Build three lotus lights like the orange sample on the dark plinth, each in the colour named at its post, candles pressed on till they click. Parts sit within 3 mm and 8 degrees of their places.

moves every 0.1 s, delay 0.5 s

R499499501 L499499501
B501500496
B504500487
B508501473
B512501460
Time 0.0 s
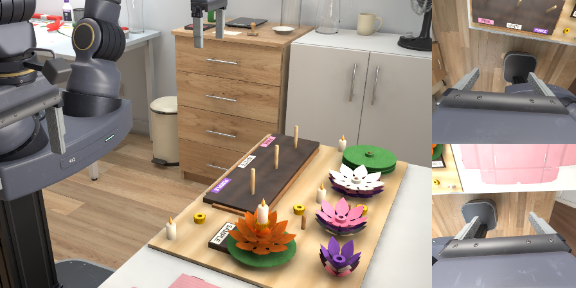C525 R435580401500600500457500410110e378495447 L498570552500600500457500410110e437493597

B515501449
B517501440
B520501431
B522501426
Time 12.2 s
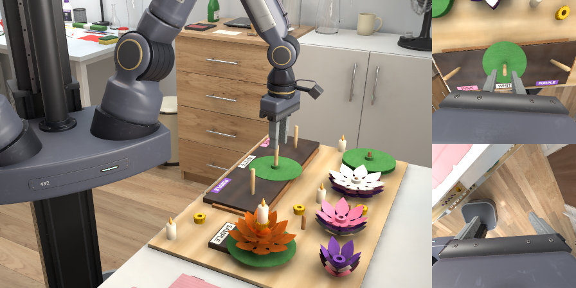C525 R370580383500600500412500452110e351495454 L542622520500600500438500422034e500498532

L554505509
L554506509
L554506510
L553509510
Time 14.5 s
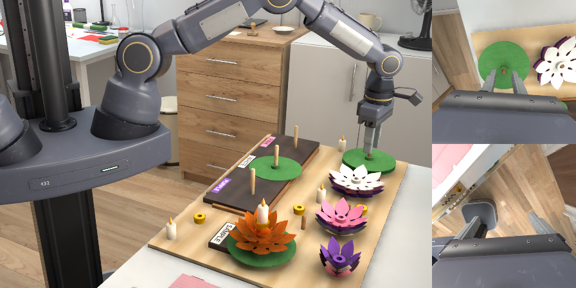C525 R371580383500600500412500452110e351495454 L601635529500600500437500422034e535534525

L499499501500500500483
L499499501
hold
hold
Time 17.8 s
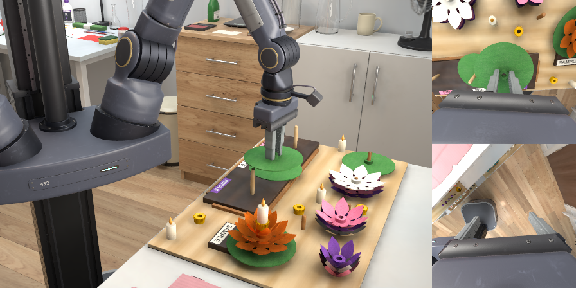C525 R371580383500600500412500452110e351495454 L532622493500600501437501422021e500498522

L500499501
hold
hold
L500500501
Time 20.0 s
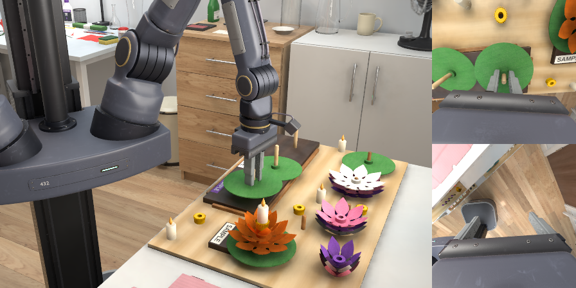C525 R371580383500600500412500452110e351495454 L523636488500600501437500422020e505504508

hold
hold
hold
L500487500
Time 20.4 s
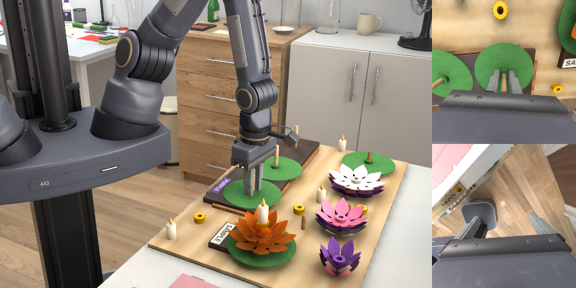C525 R371580383500600500412500452110e351495454 L523641488500600501437500422021e508507504

L500474500499500500503
L500459501
L501452502500500500500
L509451506
L520459511
L534478518
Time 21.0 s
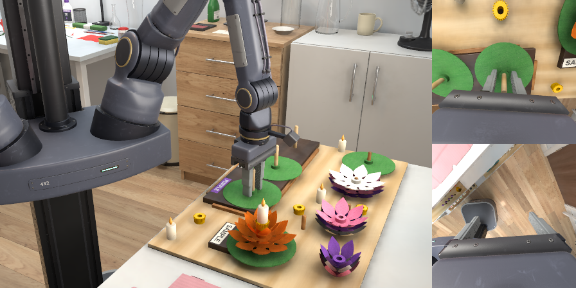C525 R371580383500600500412500452110e351495454 L523640488500600501437500422031e507506505

L545496524
L549506527
L551508528
L549507527
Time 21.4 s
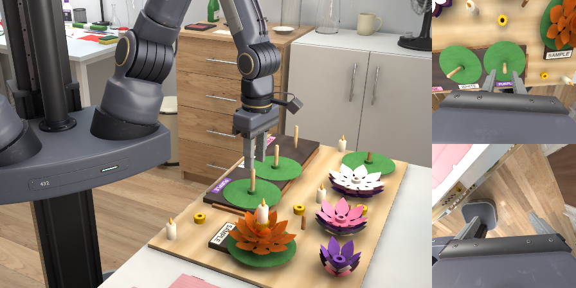C525 R370580383500600500412500452110e351495454 L524621489500600500437500422034e496497521

L549507527
L549507527
L549507526
L548506526
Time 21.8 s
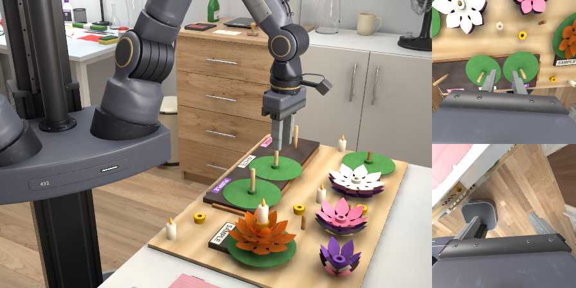C525 R371580383500600500412500452110e351495454 L542617498499600500437500422034e499498524

L549507527
L549507527
L548507527
L546510526
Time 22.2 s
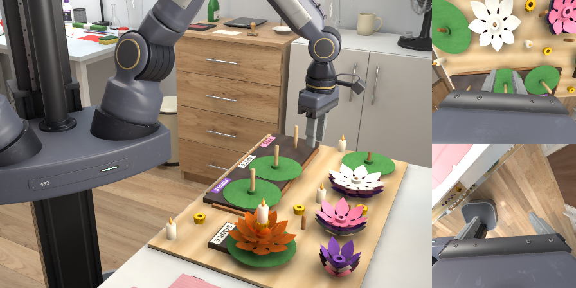C525 R371580383500600500412500452110e351495454 L563620509499600500437499422034e510505522

L541515522
L527520515
L513521507
L504513502
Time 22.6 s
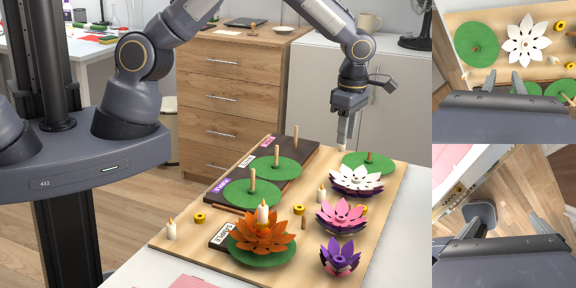C525 R371580383500600500412500452110e351495454 L584623520499600500437499422034e523516522

L500504501
hold
hold
hold
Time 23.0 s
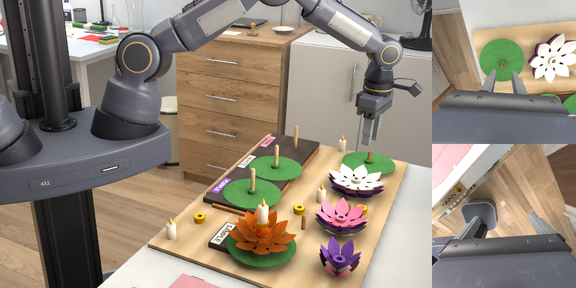C525 R371580383500600500412500452110e351495454 L601630529499600500437499422034e534531525

hold
hold
L499498500
hold
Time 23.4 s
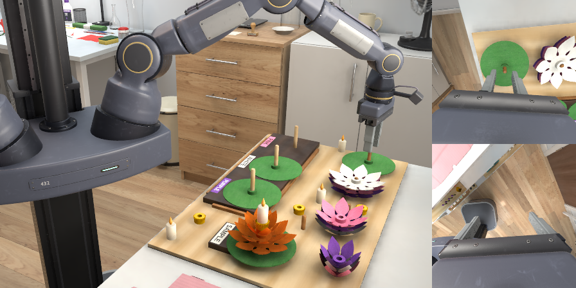C525 R371580383500600500412500452110e351495454 L602633529499600500437500422034e535534525

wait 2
L499510500
L498520499
L499523500
L499519500
L499511501
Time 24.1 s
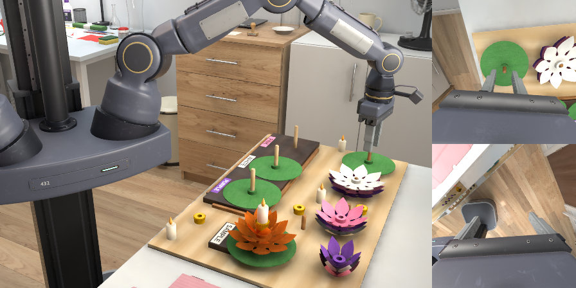C525 R371580383500600500412500452110e351495454 L602633529500600500437500422034e535534525

hold
hold
L499498500500500499483
hold
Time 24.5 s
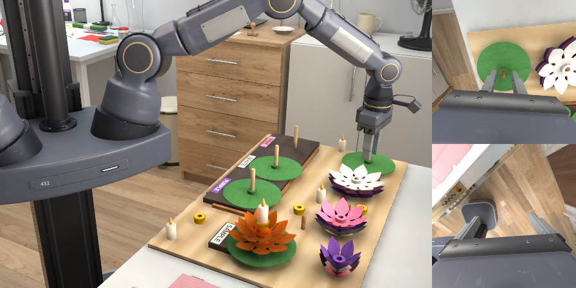C525 R371580383500600500412500452110e351495454 L601640529499600500437500422034e537537525

L499499500500500500500
hold
hold
hold
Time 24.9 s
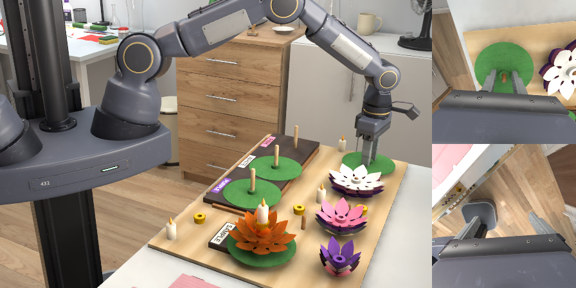C525 R371580383500600500412500452110e351495454 L601643529499600500437500422034e538539525

L500499501500500500495
hold
hold
hold
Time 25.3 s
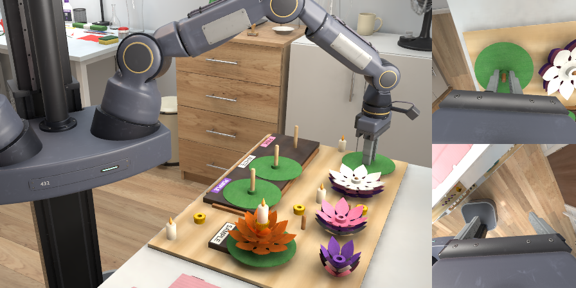C525 R371580383500600500412500452110e351495454 L601643529500600500437500422021e538539525

L499487500
L498474500
L497459501
L494453503
L479462510e480466502
L462476518
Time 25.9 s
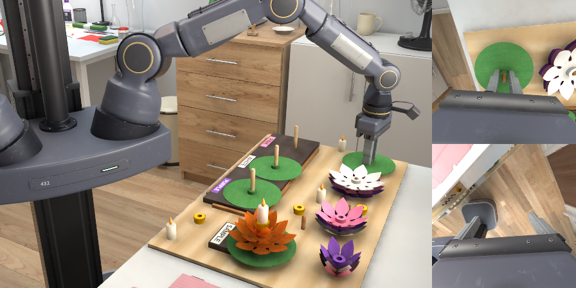C525 R371580383500600500412500452110e351495454 L602643529500600500437500422021e538539525

L452488522
L449494524
L449496524
L450496524
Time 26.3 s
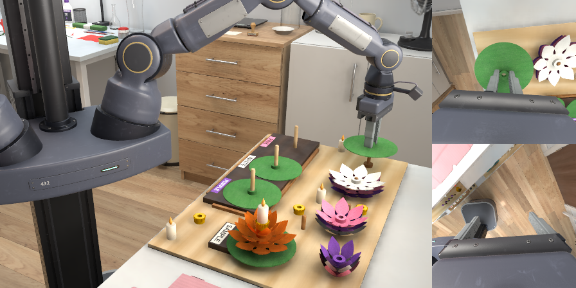C525 R371580383500600500412500452110e351495454 L601628529500600500437500422021e533530525

L450496524
L453498522
L465505517
L480511510
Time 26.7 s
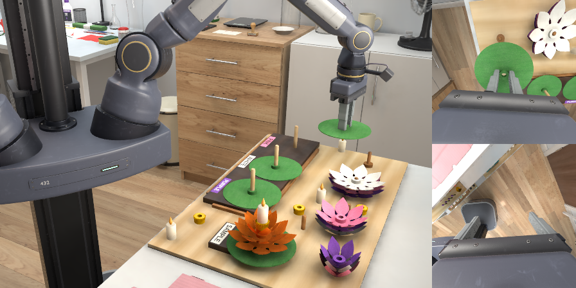C525 R371580383500600500412500452110e351494454 L583622538500600500437500422021e522514530

L491509504
L497503502
hold
hold
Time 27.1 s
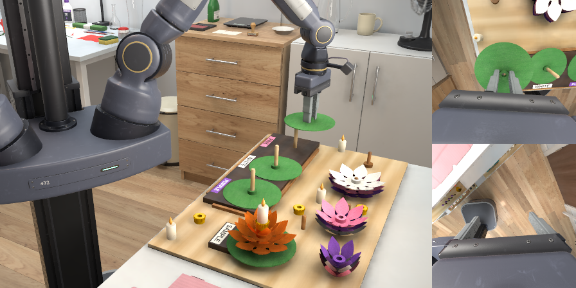C525 R371580383500600500412500452110e351494454 L562621548500600500437500422021e510505535

hold
hold
hold
L500500500
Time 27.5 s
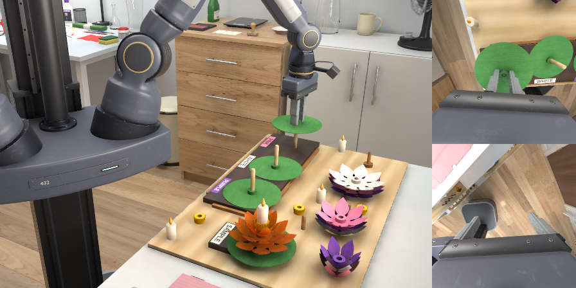C525 R371580383500600500412500452110e351494454 L557624551500600500437500422021e510504536

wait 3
L499501501
L499502501
L499505501
L499508501
L499512501
L499516501
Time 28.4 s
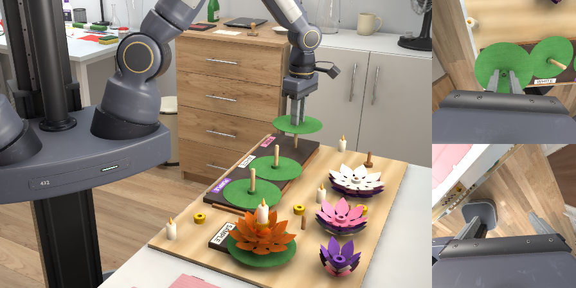C525 R371580383500600500412500452110e351494454 L557624550500600500437500422021e510505536

L499524500
L499528501
L499526501
L500520501500500499511
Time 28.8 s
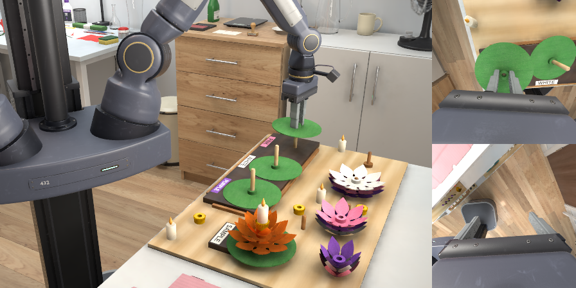C525 R371580383500600500412500452110e351494454 L557627551499600500437500422021e511506536

L500510501
hold
hold
hold
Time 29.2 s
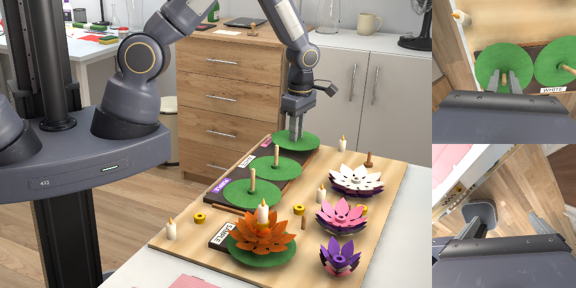C525 R371580383500600500412500452110e351494454 L557638551499600500437500422020e518511536

L499499500
hold
hold
L499487500
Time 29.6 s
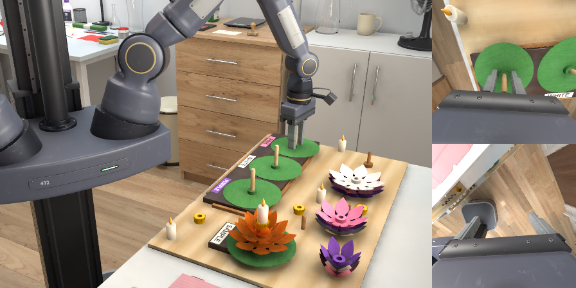C525 R371580383500600500412500452110e351494454 L557642551500600500437500422031e521515537

L499473500
L500458500
L501451497
L508454485500502501500
L515467471500504501500
L522486459500505500500
L525504454500506500500
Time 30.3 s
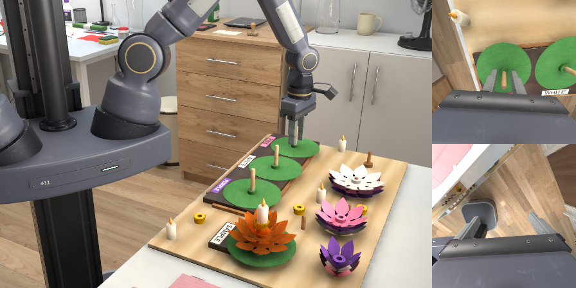C525 R371580383500600500412500452110e351494454 L557636550500600500437500422031e518511537

L526513452500506500500
L526514450500506500500
L525514452500506500500
L526514451499506500500
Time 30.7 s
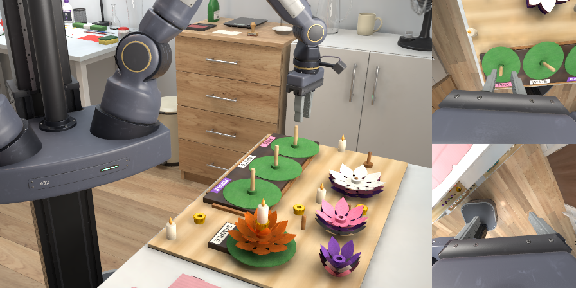C525 R371580383500600500412500452110e351494454 L560618544500600500435500424031e507503535

L525513453499506499500
L523513456499505499500
L516516468500504500500
L509517482
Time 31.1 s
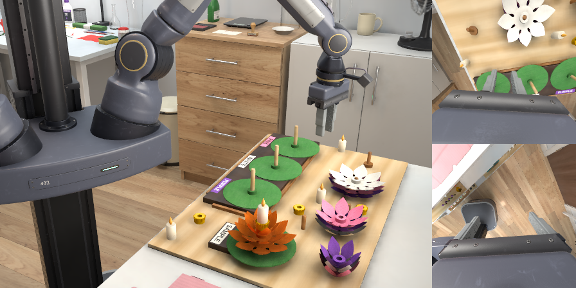C525 R371580383500600500412500452110e351494454 L571622524500600501429500429031e515508527

L503511493
hold
hold
hold
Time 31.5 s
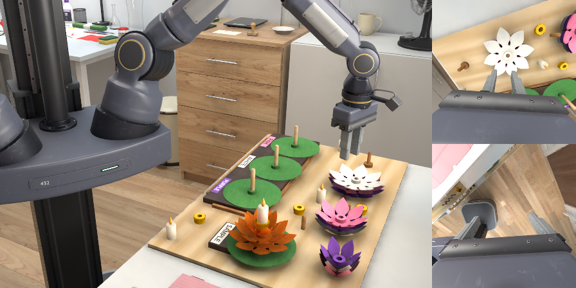C525 R371580383500600500412500452110e351494454 L583629501500600500423500436031e526521514

hold
hold
L500507501
L499514501
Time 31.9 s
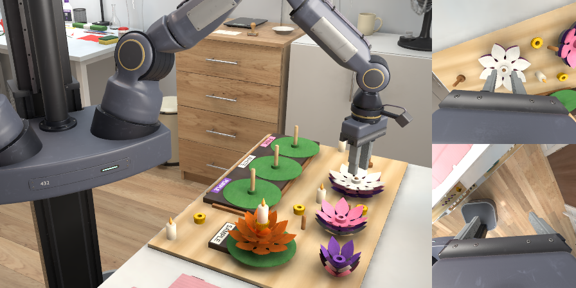C525 R371580383500600500412500452110e351494454 L585633498499600501422500437031e527523513

L499517501
L499513501
L499507501
hold
L499500500
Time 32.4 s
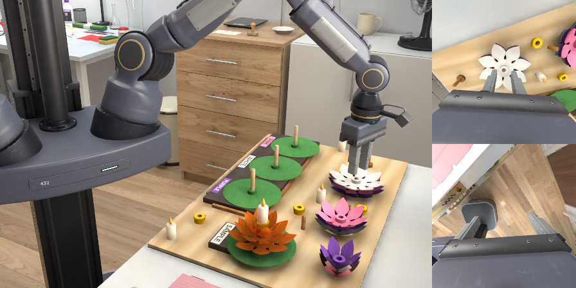C525 R371580383500600500412500452110e351494454 L585634498500600501422500437031e528524513

L500500500500501500486
hold
L499499501
hold
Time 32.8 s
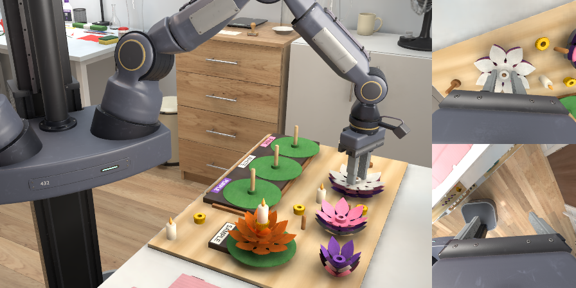C525 R371580383500600500412500452110e351494454 L585640498499600500422500437031e530527512

hold
hold
hold
L499499501500500499496
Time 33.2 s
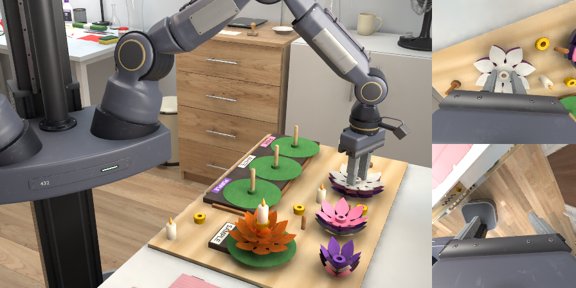C525 R371580383500600500412500452110e351494454 L585640498499600500422500438031e530527512

hold
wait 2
L500486500
L497474502500499500500
L484467508500496500500
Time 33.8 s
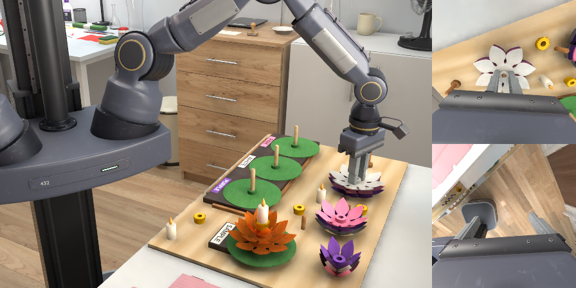C525 R371580383500600500412500452110e351494454 L585640498500600501422500438020e530527512

L469469514499492500500
L457477519499489500500
L450488523500488501500
L447494525501487501500
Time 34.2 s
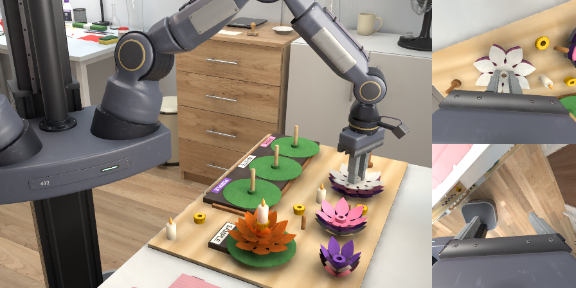C525 R371580383500600500412500452110e351494454 L585638498500600501422501438020e529526512

L447495525500487501500
L449494524500488501500
L451495523500488500500
L461498518500490500500
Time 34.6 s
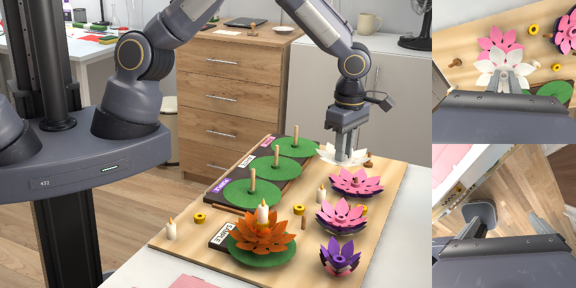C525 R371580383500600500412500452110e351494454 L574626504501600500428500430020e519513517

L473501512500494501500
L487502507500497501500
L496501503
hold
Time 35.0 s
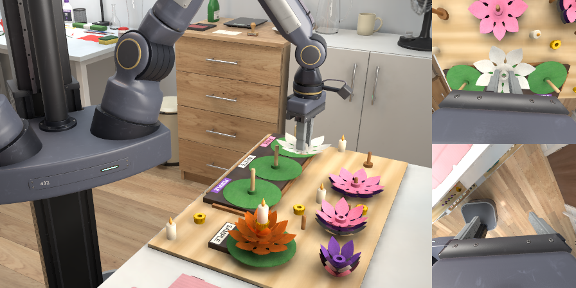C525 R371580383500600500412500452110e351494454 L552624514500600500442500418020e507502525

hold
L500501501
L500503501
L499506501
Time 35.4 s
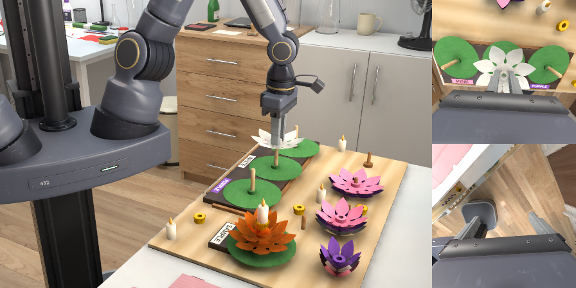C525 R371580383500600500412500452110e351494454 L540624519500600500452500412020e501498529

L499511501
L500519501
L500526501
L499527500
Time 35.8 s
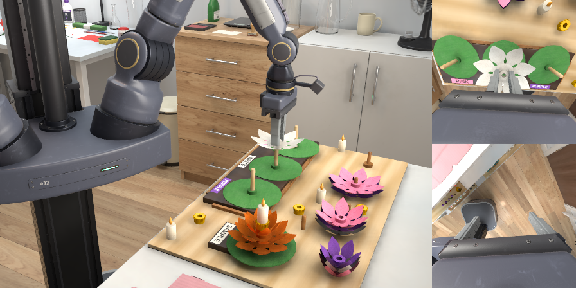C525 R371580383500600500412500452110e351494454 L540625520500600500452500413020e501498529

L499522501500500500510
L499512501
hold
hold
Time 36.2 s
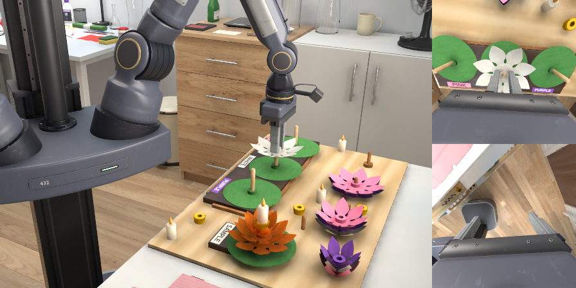C525 R371580383500600500412500452110e351494454 L540631520500600500452500413020e505501526

hold
hold
hold
hold
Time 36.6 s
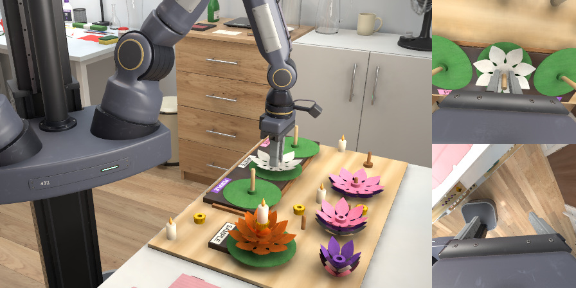C525 R371580383500600500412500452110e351494454 L540639520499600500452500413020e513507523

L501488500
L504476498500501500503
L519475492500505500500
L535482484500509500500
L546492479500512500500
L550499477500513500500
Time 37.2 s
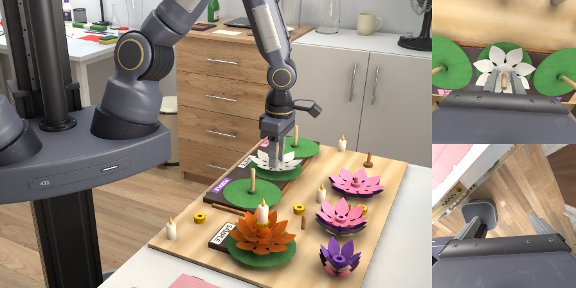C525 R371580383500600500412500452110e351494454 L540639520499600500452500413030e513507523

L550503477500513500500
L551503477500512499500
L550502478500512499500
L547503479500512499500
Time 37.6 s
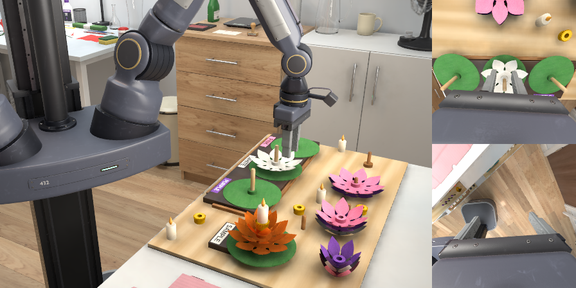C525 R371580383500600500412500452110e351494454 L550630515500600500444500417033e509504524

L534509484499509500500
L520513491499505500500
L509510497
hold
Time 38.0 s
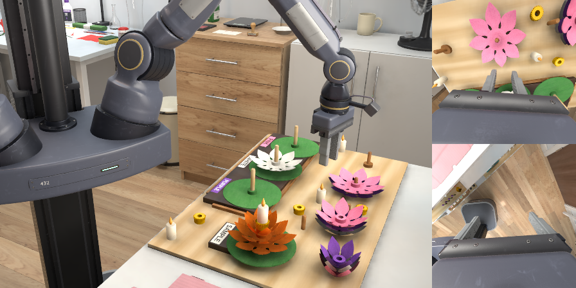C525 R371580383500600500412500452110e351494454 L571631505500600501430500429033e519513518

L499499500500500499500
hold
L499500500
L499507501
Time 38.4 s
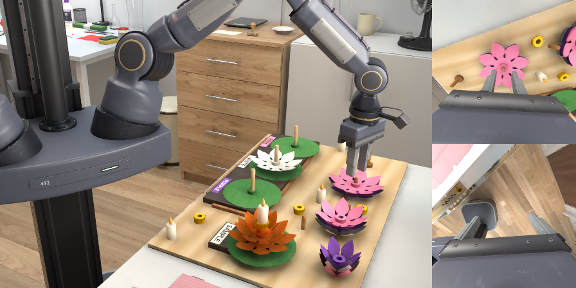C525 R371580383500600500412500452110e351494454 L584635498499600500422499437033e528524514

L499514501
L499516501
L500513500
L499507500
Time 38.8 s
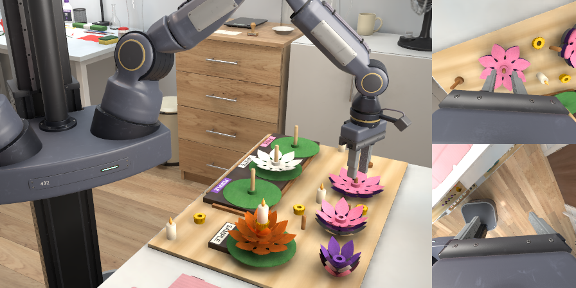C525 R371580383500600500412500452110e351494454 L585635498500600500422500438033e528525513

hold
L499499501
L499499501500501500484
hold
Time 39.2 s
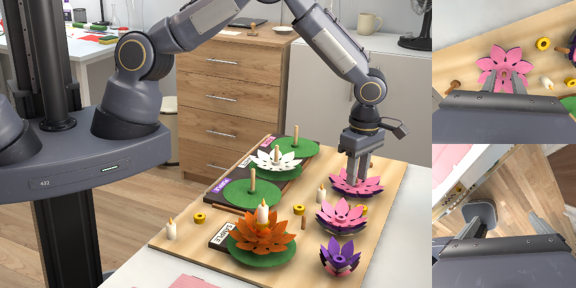C525 R371580383500600500412500452110e351494454 L585641498500600500422500438033e530527513

hold
hold
hold
hold
L500488500500500499496
